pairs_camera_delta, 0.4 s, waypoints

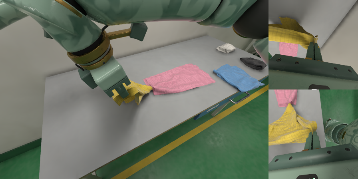R -30 7 290, 30 53 79, 50 62 -60, 2. L -176 -186 468, 22 34 91, -52 -75 41, 2. Base. Head 0 48. Camera 622, 0 -67 -74

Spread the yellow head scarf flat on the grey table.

R: position x=+41 y=-40 z=-20 rotation rx=+1.3 ry=+2.0 rz=-2.5 grip=-2 | L: position x=+38 y=-38 z=-21 rotation rx=+3.0 ry=+1.5 rz=-2.0 grip=-2 | base forward=+0 left=+0 turn_left=+0.0 | head pan=+0.0 tilt=-0.1
